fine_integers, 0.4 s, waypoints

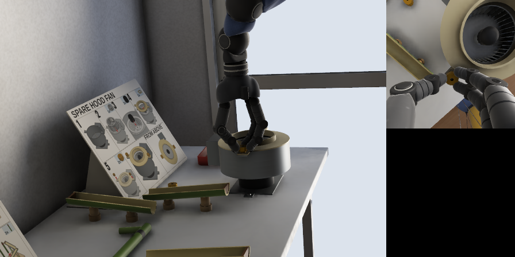R 711 -168 952, 0 0 -100, -66 -75 0, 11, tips 0 -18 175, 15 15 177, -15 16 177. Base. Camera 38 1237 1412, 48 -84 -26, -87 -48 -9
71069,-16845,95169,29387,-11088,-32,1145,0,-1840,17535,1517,1525,17695,-1517,1583,17676,0,0,0

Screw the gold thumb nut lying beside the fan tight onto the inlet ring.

71217,-17086,95133,22674,-21655,72,0,0,-518,17047,1517,458,17331,-1517,569,17306,6,-2,-2
